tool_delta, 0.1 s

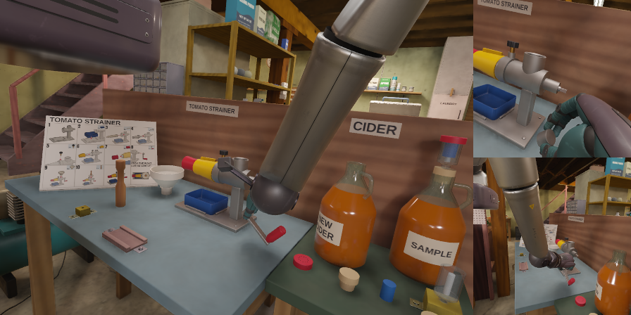R 58 260 593, -25 83 49, 43 -36 83, 16, tips 15 30 124, 23 62 125, 5 61 125, -10 43 56, -22 41 51. Camera 1110, 2 21 98, 100 -9 0

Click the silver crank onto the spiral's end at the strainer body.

R498515490496524510486t503529488i498486495m501487494r500499500l500500500
